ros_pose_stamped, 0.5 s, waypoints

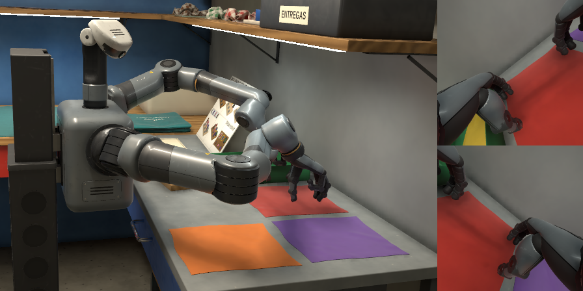R 612 -160 45, 0 0 -100, 100 -4 0, 56, tips 17 10 124, 27 83 125, 6 83 125, -13 40 67. L 619 26 46, 1 -1 -100, -100 5 -1, 56, tips 17 -10 124, 27 -83 125, 6 -83 125, -13 -41 67. Base. Camera -149 -1466 549, 34 91 -24, 94 -34 5
right_pose: {position: {x: 0.6121, y: -0.1597, z: 0.0455}, orientation: {x: 0.721, y: 0.693, z: 0.000, w: 0.000}}
right_gripper: {position: 0.0563}
right_thumb: {thumb_x: 0.0167, thumb_y: 0.0102, thumb_z: 0.1238}
right_index: {index_x: 0.0268, index_y: 0.0828, index_z: 0.1248}
right_middle: {middle_x: 0.0056, middle_y: 0.0832, middle_z: 0.1246}
right_ring: {ring_x: -0.0131, ring_y: 0.0403, ring_z: 0.0669}
left_pose: {position: {x: 0.6191, y: 0.0265, z: 0.0463}, orientation: {x: -0.691, y: 0.723, z: -0.005, w: 0.000}}
left_gripper: {position: 0.0559}
left_thumb: {thumb_x: 0.0165, thumb_y: -0.0105, thumb_z: 0.1236}
left_index: {index_x: 0.0269, index_y: -0.0832, index_z: 0.1249}
left_middle: {middle_x: 0.0056, middle_y: -0.0826, middle_z: 0.1249}
left_ring: {ring_x: -0.0131, ring_y: -0.0407, ring_z: 0.0671}
base: {forward: 0.0000, left: 0.0000, turn_left: 0.000}

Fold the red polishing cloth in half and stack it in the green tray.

right_pose: {position: {x: 0.6095, y: -0.1609, z: 0.0235}, orientation: {x: 0.721, y: 0.693, z: 0.000, w: -0.001}}
right_gripper: {position: 0.0556}
right_thumb: {thumb_x: 0.0169, thumb_y: 0.0103, thumb_z: 0.1239}
right_index: {index_x: 0.0266, index_y: 0.0827, index_z: 0.1248}
right_middle: {middle_x: 0.0056, middle_y: 0.0827, middle_z: 0.1246}
right_ring: {ring_x: -0.0133, ring_y: 0.0400, ring_z: 0.0668}
left_pose: {position: {x: 0.6210, y: 0.0258, z: 0.0243}, orientation: {x: -0.691, y: 0.723, z: -0.005, w: 0.000}}
left_gripper: {position: 0.0553}
left_thumb: {thumb_x: 0.0166, thumb_y: -0.0112, thumb_z: 0.1236}
left_index: {index_x: 0.0268, index_y: -0.0834, index_z: 0.1249}
left_middle: {middle_x: 0.0056, middle_y: -0.0827, middle_z: 0.1249}
left_ring: {ring_x: -0.0133, ring_y: -0.0406, ring_z: 0.0664}
base: {forward: -0.0002, left: 0.0000, turn_left: 0.000}
